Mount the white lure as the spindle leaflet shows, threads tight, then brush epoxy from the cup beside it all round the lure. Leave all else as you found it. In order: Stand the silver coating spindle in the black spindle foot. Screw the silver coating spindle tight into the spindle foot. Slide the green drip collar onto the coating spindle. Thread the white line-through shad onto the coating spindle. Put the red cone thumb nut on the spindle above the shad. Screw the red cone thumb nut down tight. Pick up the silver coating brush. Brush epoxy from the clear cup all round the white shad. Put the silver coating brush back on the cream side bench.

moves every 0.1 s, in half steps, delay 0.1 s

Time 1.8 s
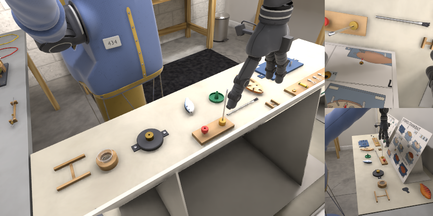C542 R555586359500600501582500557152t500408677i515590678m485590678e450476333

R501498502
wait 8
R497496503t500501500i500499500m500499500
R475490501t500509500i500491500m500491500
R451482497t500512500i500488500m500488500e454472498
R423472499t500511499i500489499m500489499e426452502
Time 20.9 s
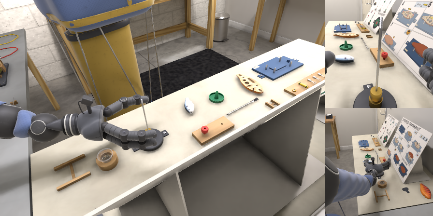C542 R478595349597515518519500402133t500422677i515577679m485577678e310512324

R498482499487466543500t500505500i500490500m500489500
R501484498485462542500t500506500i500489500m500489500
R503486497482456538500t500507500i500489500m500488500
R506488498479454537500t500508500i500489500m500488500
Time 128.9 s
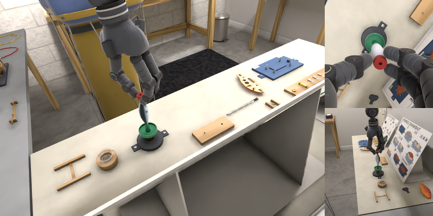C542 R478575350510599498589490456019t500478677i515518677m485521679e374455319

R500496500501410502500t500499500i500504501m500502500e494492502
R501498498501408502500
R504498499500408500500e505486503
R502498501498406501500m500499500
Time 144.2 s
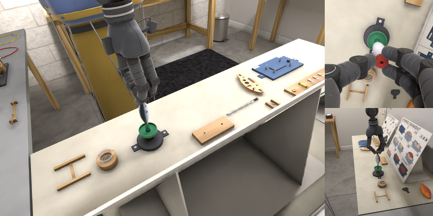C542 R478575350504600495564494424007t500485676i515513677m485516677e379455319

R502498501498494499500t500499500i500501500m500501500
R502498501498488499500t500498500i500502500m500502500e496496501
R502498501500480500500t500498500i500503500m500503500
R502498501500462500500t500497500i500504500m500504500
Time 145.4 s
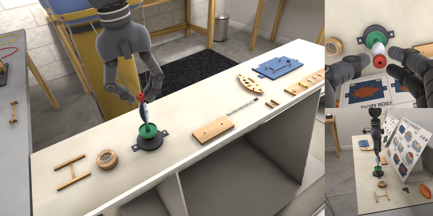C542 R478575349506600502596493527025t500475677i515523678m485523678e376450320

R502498501500406500500
R504496499500406500500
R504496501500404500500e523478506
R504496501498402501500
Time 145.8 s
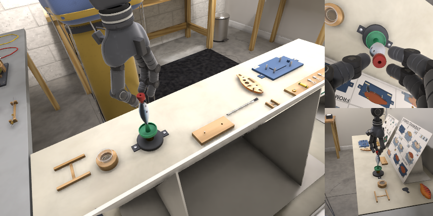C542 R478575349504600506549493587025t500475677i515523678m485523678e378447321

R505498503498402501500
R505498503501402502500e533476507
R503496503501400502500
R504496505500400500500e532468512
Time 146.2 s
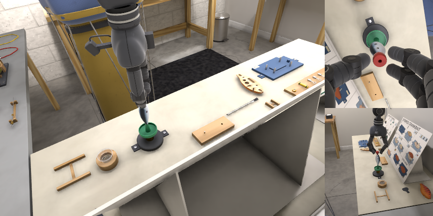C542 R479575348498600507479493597025t500475677i515523678m485523678e385440322

R504498505500400500500
R504496505498400501500
R504496505498400501500e535470515
R504496505500400500500
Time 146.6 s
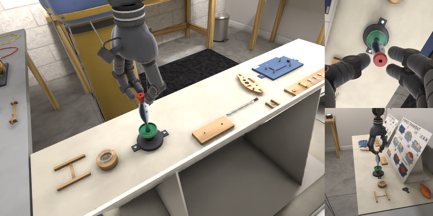C542 R479575349494600504418493557025t500475677i515523678m485523678e392434325

R502498508500396500500e529470515
R500498506500396500500e525468516
R500498506499394502500
R500496506498396501500
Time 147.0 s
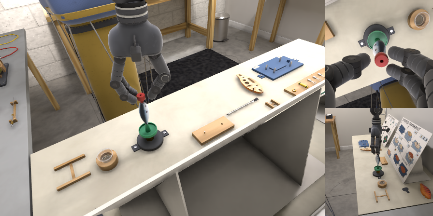C542 R479575349493600499401493485025t500475677i515523678m485523678e399426329

R502496506500398500500e510476512
R497498505500398500500
R497496505500400500500
R497496505501412502500e486506494
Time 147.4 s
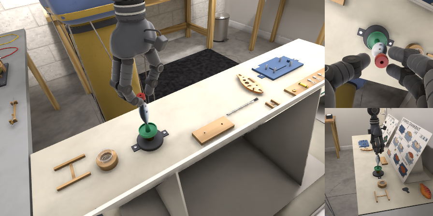C542 R479575350496600494440493421025t500475677i515523678m485523678e402420332

R499498504501430502500e463544473
R499500502500456500500e463552471
R499500502500482500500
hold
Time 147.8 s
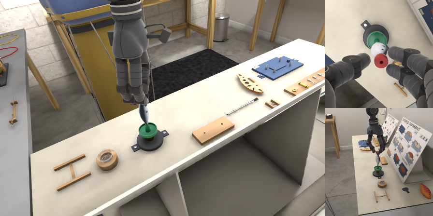C542 R479575350498600493479493402025t500475677i515523678m485523678e397425329

hold
hold
hold
R498498501500498500500t500505500i500495500m500495500
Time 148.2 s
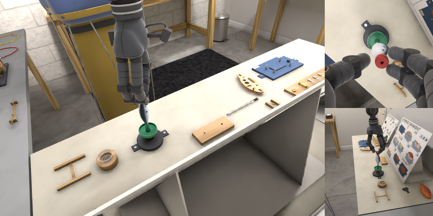C542 R479575350498600493479493402025t500475677i515523678m485523678e397425329

hold
R500498500499502498500t500505500m500494500
R502498501499506498500t500505500i500495500m500494500
R501498504500514500500t500505500i500495500m500494500
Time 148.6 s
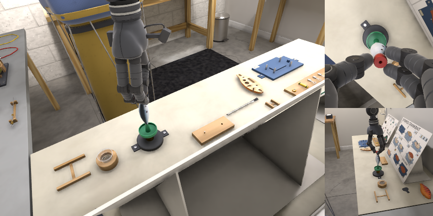C542 R479575350499600493479493402015t500480677i515518678m485518678e396425329

R501498504500524500500t500500499m500499500
R503498503500544500500t500505498i500498499m500495498
R502498501500566500500t500514494i500492496m500488495
R504498501500586500500t500521491i500487494m500483493
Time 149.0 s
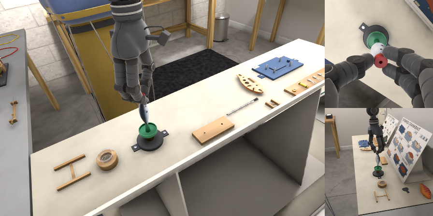C542 R479575350497600494455493411011t500482676i515515678m485516679e396427328

R504498501500596500500t500524488i500484493m500480491e500526492
R502496501500600500500t500523489
R502496499500602500500
R502496499500602500500e486530487
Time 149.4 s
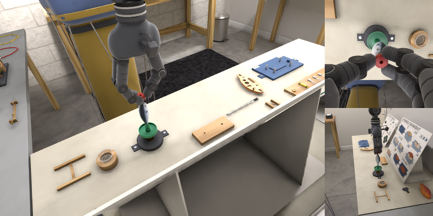C542 R479575349494600497408493461007t500485676i515513677m485515678e396432326

R500496500500602500500t500521490
R500496500498600501500
R498496501500600500500e474532489
R498496501500602500500
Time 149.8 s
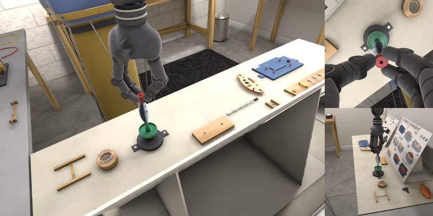C542 R479575349494600502406493535007t500485676i515513677m485515678e392439324

R499496502500602500500
R499496502500602500500e466534489
R497498503500600500500
R497496505500598500500e469532492
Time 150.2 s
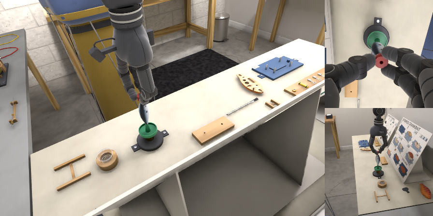C542 R479575348496600506447493585007t500484676i515513677m485515678e386445321

R497496505500598500500
R497498505500596500500e469526494
R497498505499596498500i500486495m500482492
R500498506499596498500
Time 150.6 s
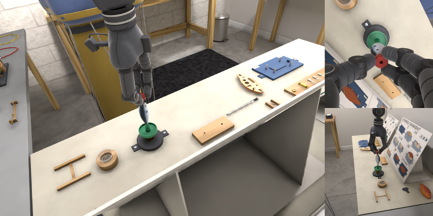C542 R478575348502600507526493596007t500484676i515513677m485514678e379451320

R500498506500594500500e478522496
R500498506500592500500
R500498508500592500500
R500498508500592500500t500520491i500487495e489518497
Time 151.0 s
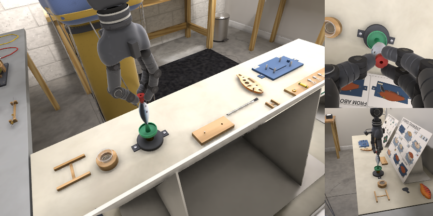C542 R478575349506600504582493557007t500484676i515513677m485514678e375455319

R502498508500594500500e495516497
R502498508499594498500e498516499
R502498506499594498500t500520491i500488495m500483493e502516499
R504498505500592500500
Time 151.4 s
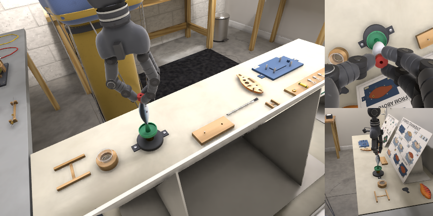C542 R478575349507600500600493500007t500484676i515513677m485514678e374459319

R504498507500592500500
R504498505500584500500e519484503
R504498505500570500500t500519491e520464505
R503498503498544501500i500489495m500484493
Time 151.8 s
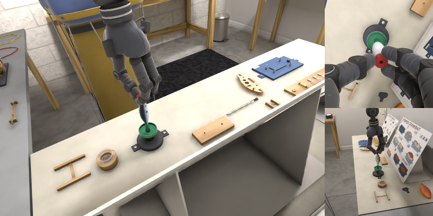C542 R478575350505600496575493434007t500484676i515513677m485514678e377459319

hold
hold
Rt500517493m500485494
R501498502500494500500t500508497i500495498m500493497
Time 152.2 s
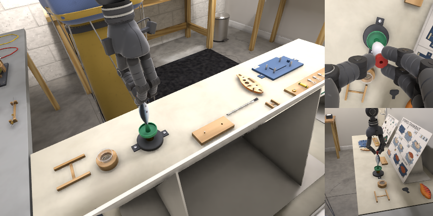C542 R478575350504600495565493424007t500484676i515513677m485514678e379456319

R501498502500486500500t500499500i500501500m500501500
R501498502500476500500t500498500i500502500m500502500
R501498502500456500500t500497500i500503500m500503500e485496500
R501498502500434500500t500497500i500504500m500504500
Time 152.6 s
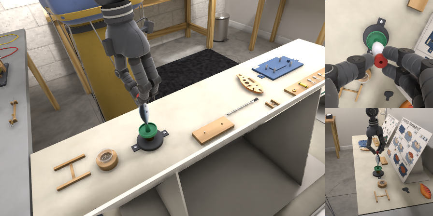C542 R478575350505600496575493434012t500482676i515515677m485516678e378456319

R500498500500418500500t500494500i500507501m500507500
R500498500500410500500m500505500e482490501
R500496500500406500500t500497500
R500496500498406501500
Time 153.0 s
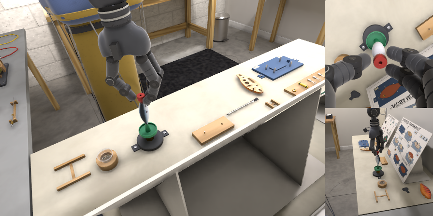C542 R478576349507600499599493489024t500476676i515521678m485522678e376454319

R500498500500406500500i500501500e497488503
R502498499500408500500i500501500
R504496499500408500500
R504496501500406500500e511484503
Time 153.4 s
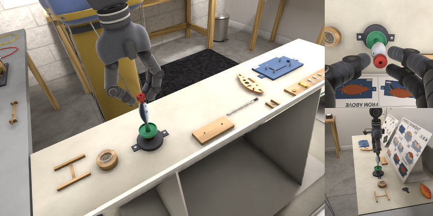C542 R478576349506600503588493548025t500476677i515522678m485523678e375451320

R502498501498404501500
R503498503498404501500
R505496503501402502500e526478505
R504496501501402502500
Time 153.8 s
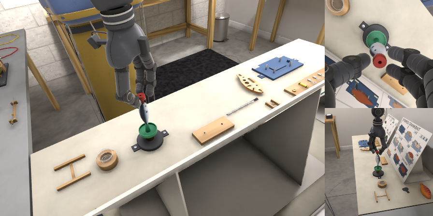C542 R478576349502600507527493596025t500476677i515523678m485523678e379447321

R505496503498402501500e534472509
R504498505498400501500
R505496505500400500500e534470511
R504498505500400500500
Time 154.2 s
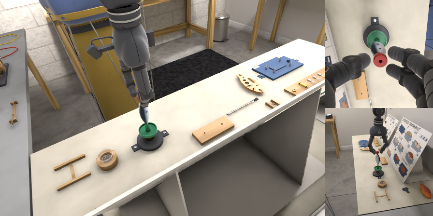C542 R479575349497600506456493589025t500476677i515523678m485523678e386440323

R503496503498398501500
R502496506498398501500e533470514
R502496506501398502500
R502496508501398502500e529468515
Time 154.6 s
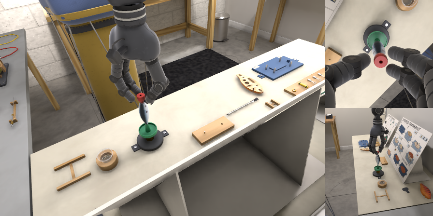C542 R479575349494600503410494543025t500476677i515523678m485523678e393433325

R500498508500396500500e525470516
R502496506498394501500e518470514
R499498504498396501500
R500498506500398500500e510476512
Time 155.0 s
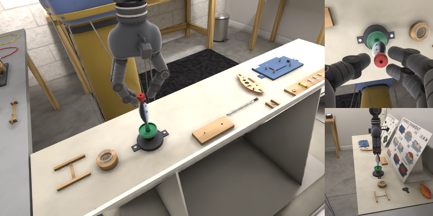C542 R479575349493600498405493469025t500476677i515523678m485523678e399426329

R497498505500398500500
R499496504500402500500
R499496504500418500500e478514489
R497498505500438500500
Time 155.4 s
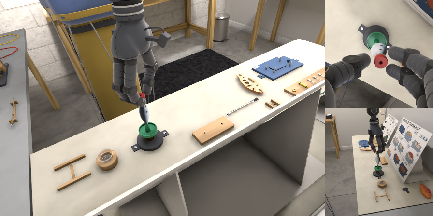C542 R479575350497600494453493412025t500476677i515523678m485523678e401421332

R497500503500464500500e485516492
hold
hold
hold
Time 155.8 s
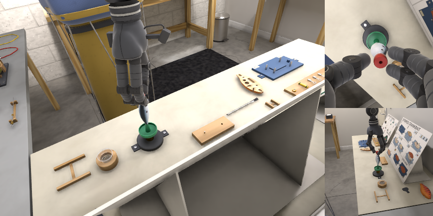C542 R479576350499600493480493402025t500476677i515523678m485523678e398423330

R503496503500500500500t500505500i500495500m500495500
hold
R503496503501502502500t500505500i500495500m500495500
R501496504501506502500t500505500i500495500m500495500
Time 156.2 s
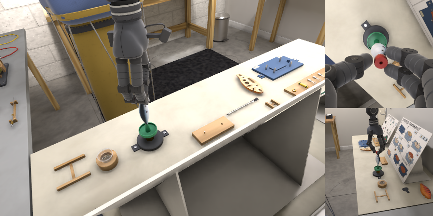C542 R479575350499600493480493402017t500480676i515519678m485519678e398423330

R501498504500512500500t500505500i500495500m500499500
R501498504498522501500t500501500i500499500m500498499
R503498503498544501500t500508497i500495498m500491497
R502498501500568500500t500515493i500490495m500485494
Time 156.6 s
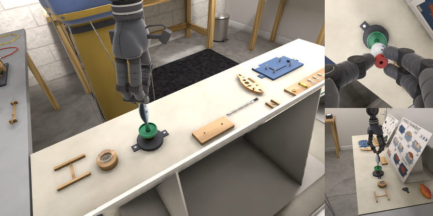C542 R479575350497600493467493406013t500482677i515516678m485519679e399423330

R502498501500586500500t500517492i500488495m500484494e497526488
R502498499500596500500t500519491i500487495m500482493
R502496501499600498500t500521489i500486494m500480491e493528490
R501496502498602501500t500521489
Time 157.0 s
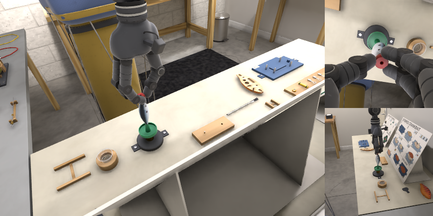C542 R479575349494600496417493444007t500485676i515512676m485517678e398428328

R501496502498604501500t500522489m500479491
R501496502500602500500i500485493m500480492e479534485
R499496502499600498500i500486494
R499496504500600500500
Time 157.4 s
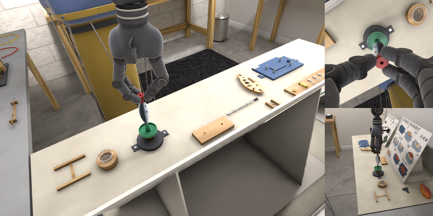C542 R480575349493600501402493516006t500485675i515511676m485516678e395434325

R499496504500602500500e471534487
R499496504500602500500
R500496506500600500500
R500496506500602500500e466534489
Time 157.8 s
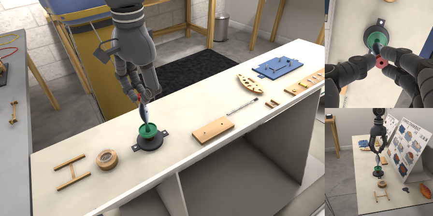C542 R479575348495600505439493579006t500485675i515511676m485516678e389441323

R500496506499600498500
R500496508499598498500
R502496508500596500500e469528492
R502496508500596500500e478522496
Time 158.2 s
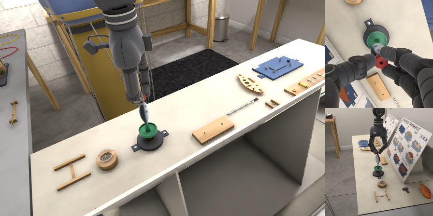C542 R478575348501600507508493599006t500485676i515510676m485515678e381448320

R502496508500596500500e474522495
R502496508500594500500e476526494
R504496507499594498500e478524496
R504498507499592498500e487524497
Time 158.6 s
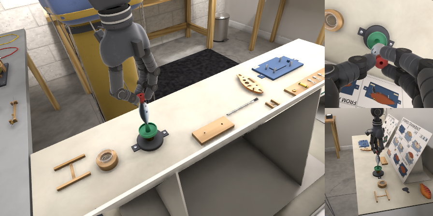C542 R478575348504600505565494576006t500485676i515510676m485515678e376452320

R504496507499594498500e491522498
R504496507500594500500e495522497
R506496507500592500500e497518497
R506496507498592499500e501516498
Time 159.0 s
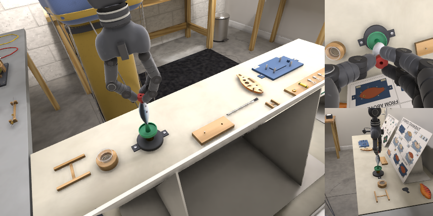C542 R478575349506600501599494509006t500485676i515510676m485515678e375456319

R505496505498594499500e506514498
R505496505499594498500
R505496505500584500500e519480503
R505496503500570500500e520466505
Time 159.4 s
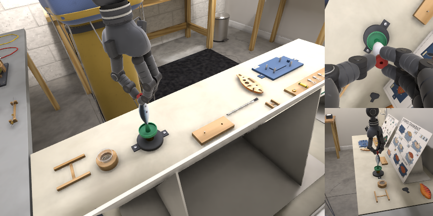C542 R478575350506600497587493451006t500485676i515510676m485515678e376459319

R505496503498544501500
hold
R502496501499504498500
hold
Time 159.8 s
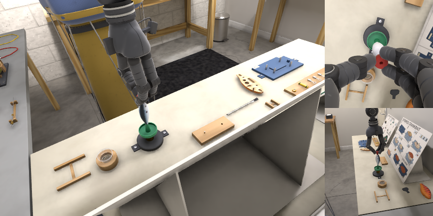C542 R478575350504600495565493424006t500485676i515510676m485516678e380454319

hold
R502496501500496500500t500520491i500489495m500483493
R502496501500494500500t500509496i500495498m500492497
R502496501498486501500t500499500i500501500m500501500
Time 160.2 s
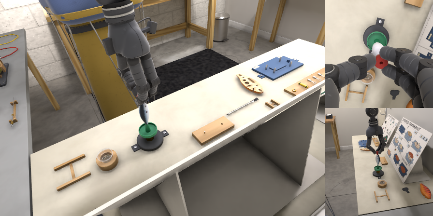C542 R478575350504600495565493424006t500485676i515510676m485516678e380455319

R501496502498476501500t500499500i500502500m500502500e496496501
R501498502500454500500t500498500i500503500m500503500
R500498500500432500500t500497500i500504500m500504500e482492501
R499498498500418500500t500495500i500508501m500505500
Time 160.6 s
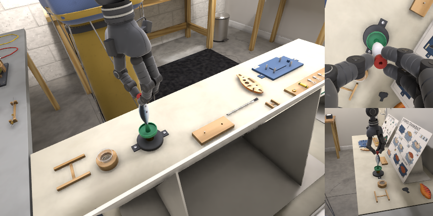C542 R478575350505600496582493443013t500481676i515513676m485519678e379454319

R500496500500410500500t500494500i500509501
R500498500500408500500t500496500i500507501e486490502
R500498500500406500500t500499500
R502496501501406502500
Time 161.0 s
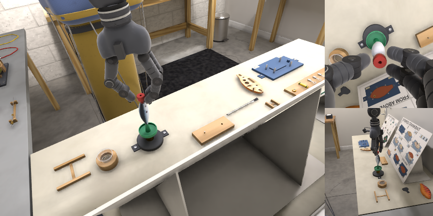C542 R478576349507600500600493505025t500475676i515522677m485523678e376451320

R502496501501406502500e502488501
R504498499500408500500
R502498499500406500500e509482504
R502498501500404500500
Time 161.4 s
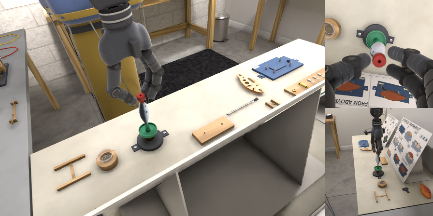C542 R478576349505600504573493568025t500476676i515522677m485523678e377448320

R505496503501404502500e524478506
R505496503501404502500
R505496503500404500500e529474508
R505496503500402500500
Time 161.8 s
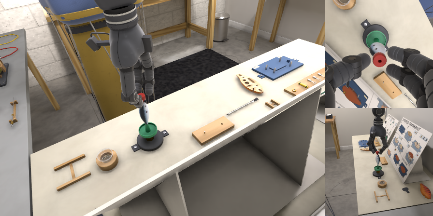C542 R479575349501600507519493598025t500476676i515522677m485523678e382443322

R503496503500400500500
R504498505500398500500e537472512
R503498503500398500500
R504496505498400501500
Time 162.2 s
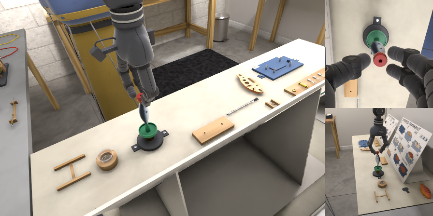C542 R479575349496600506440493580025t500476676i515522677m485523678e389436324

R504496505498400501500e535468515
R504496507500398500500
R502498506501396502500
R500498506500396500500e526470518
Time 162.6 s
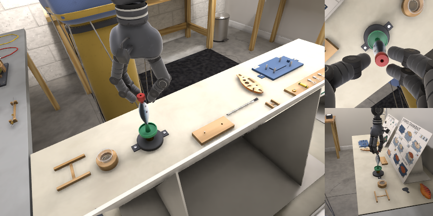C542 R480575349493600501402493517025t500476676i515522677m485523678e397429327

R500498506500396500500
R498496507500398500500
R500496506500400500500e512474513
R497496505500398500500
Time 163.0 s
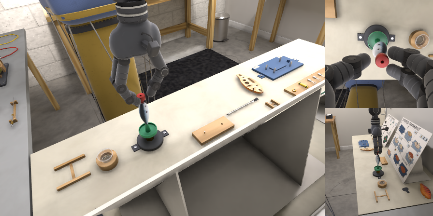C542 R480575350494600497413493452025t500476676i515522677m485523678e401423331

R499496504500400500500
R499498504500416500500e477522486
R499498504500436500500e458556468
R497500503500464500500e463548473
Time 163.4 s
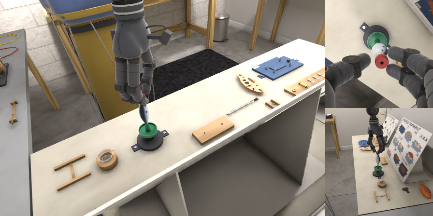C542 R479575350498600493470493405025t500476676i515522677m485523678e401420332

hold
R503496503
hold
hold
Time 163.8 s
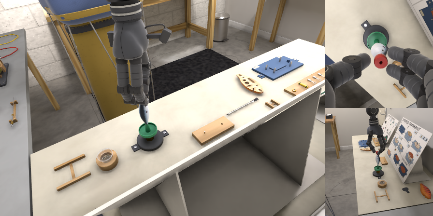C542 R479575350499600493480493402025t500476676i515522677m485523678e397425329

hold
R498498501
R498498501
hold
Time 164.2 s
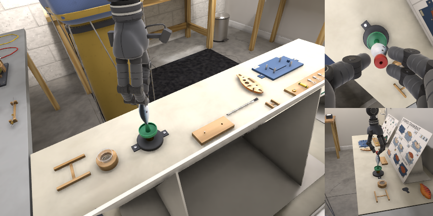C542 R479575350498600493480493402025t500476676i515522677m485523678e397425329

R501498504
hold
hold
Rt500504500i500496500m500495500
R501498504498498501500
